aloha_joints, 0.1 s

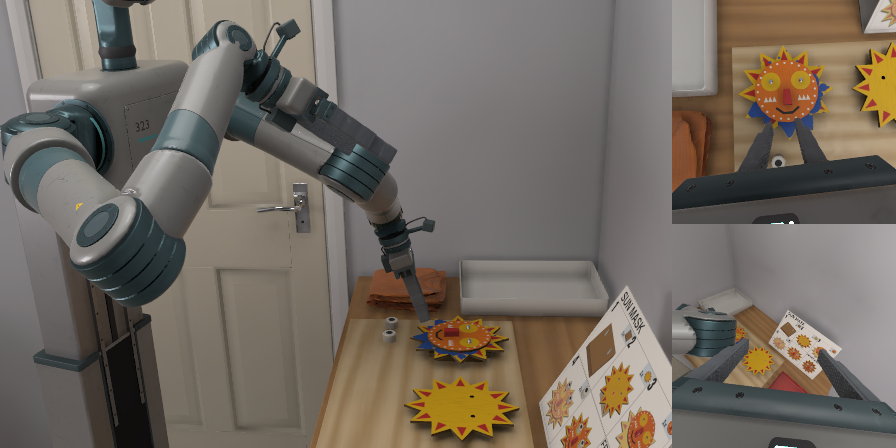R joints 81 37 -48 135 -109 88 39, 551 -61 589, 57 53 -63, 74 -67 11, 128. L joints 79 -23 126 119 -38 -65 85, 495 393 91, 32 6 -95, 34 -94 6, 40. Torso joints 890. Base. Camera 968 -1095 861, -39 86 -33, 92 40 -5
[1.383, -0.410, 2.193, 2.072, -0.662, -1.141, 1.480, 0.31, 1.413, 0.650, -0.831, 2.362, -1.908, 1.543, 0.682, 1.00, 0.890, 0.000, 0.000, 0.000]

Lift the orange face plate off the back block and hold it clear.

[1.368, -0.414, 2.193, 2.048, -0.539, -1.156, 1.311, 0.31, 1.413, 0.650, -0.831, 2.362, -1.908, 1.543, 0.682, 1.00, 0.891, 0.000, 0.000, 0.000]
